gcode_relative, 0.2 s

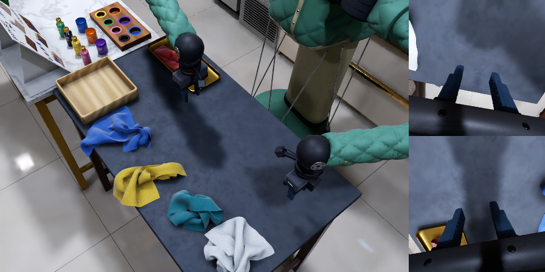R 680 130 132, 0 0 -100, 99 12 0, 41. L 590 600 107, 0 0 -100, -99 -12 0, 42. Base. Camera 1094 902 1104, -30 -50 -81, -86 52 0

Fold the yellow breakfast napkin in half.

T1 G91 G1 X-0.7 Y-1.3 Z0.7 A0.1 B-0.1 C0.0 S40.9
T2 G91 G1 X-0.7 Y-1.3 Z1.3
M100 (base) 2.4 5.0 0.0
